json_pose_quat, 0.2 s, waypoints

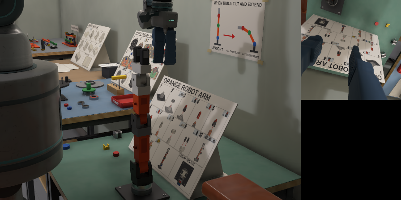R 488 -19 362, -4 0 -100, -3 100 0, 54. Base. Camera -67 -1065 567, 43 86 -27, 89 -45 0
{"arm": {"position": [0.488, -0.019, 0.362], "rotation": [0.022, 0.013, -1.000, -0.002], "gripper": 0.054}, "base": [0.000, 0.000, 0.000]}

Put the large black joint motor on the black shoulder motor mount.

{"arm": {"position": [0.487, -0.020, 0.351], "rotation": [0.022, 0.012, -1.000, -0.002]}}
